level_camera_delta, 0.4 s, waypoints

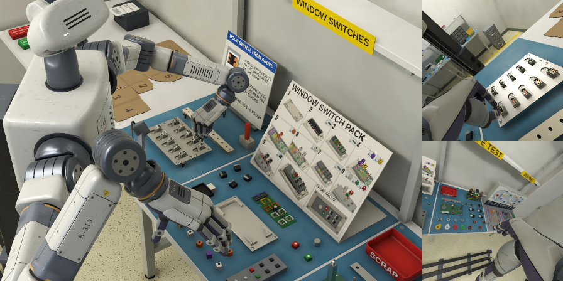R -36 847 782, 0 100 0, 100 0 -5, 96, tips 15 -12 123, 21 106 124, 4 106 125, -13 107 122, -28 104 102. L -28 1325 1671, -6 100 -3, 87 7 48, 0, tips 15 -36 124, 16 -56 125, 6 -44 71, -9 -41 63, -22 -39 57. Base. Camera 1392, 0 63 78, 100 0 0

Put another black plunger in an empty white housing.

R499500500500500500500 L500504499499498499500t500497499i500502499m500500500r500500500l500500500 B500500500
